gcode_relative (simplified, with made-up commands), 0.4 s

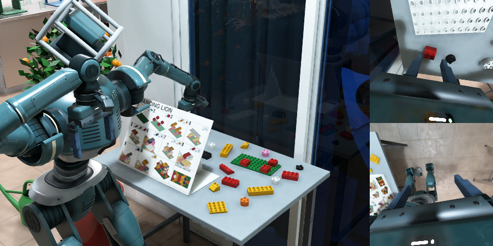R 279 -198 436, 0 0 -100, 1 -100 0, 110. L -75 766 56, -19 4 -98, -22 -98 0, 47. Base. Camera 1107 -983 988, -52 75 -41, 83 55 -3

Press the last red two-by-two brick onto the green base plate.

T2 G91 G1 X-1.5 Y1.3 Z-3.9 A0.2 B0.1 C-0.2 S47.3
